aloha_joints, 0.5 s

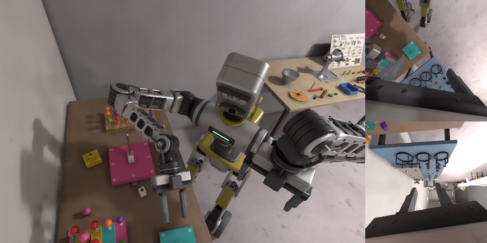R joints 114 32 -95 114 70 -44 38, 470 50 336, 56 64 -53, -81 55 -20, 46. L joints 166 30 -130 79 147 -111 37, 345 209 505, 0 0 -100, 0 100 0, 110. Torso joints 365. Base. Camera 676 163 962, -60 -37 -71, -60 80 9
[2.889, 0.523, -2.268, 1.379, 2.573, -1.945, 0.643, 1.00, 1.992, 0.562, -1.659, 1.997, 1.230, -0.759, 0.658, 0.42, 0.365, 0.000, 0.000, 0.000]

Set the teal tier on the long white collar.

[2.889, 0.523, -2.268, 1.379, 2.573, -1.945, 0.643, 1.00, 1.996, 0.457, -1.654, 1.998, 1.409, -0.954, 0.856, 0.42, 0.365, 0.000, 0.000, 0.000]
